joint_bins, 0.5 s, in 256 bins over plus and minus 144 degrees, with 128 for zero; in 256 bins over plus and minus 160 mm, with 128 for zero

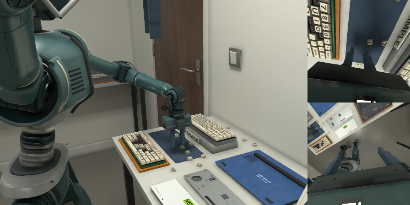R joints 161 49 -121 101 -43 109 -133, 330 -254 551, 0 0 -100, 0 -100 0, 110. L joints 55 45 -77 94 -115 80 -28, 450 228 48, -1 0 -100, 97 24 -1, 28. Torso joints 472. Base. Camera 276 -852 599, 8 94 -32, 99 -10 -6

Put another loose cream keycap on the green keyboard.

128 128 128 128 128 128 128 255 129 122 128 118 128 127 124 65 128 128 128 128
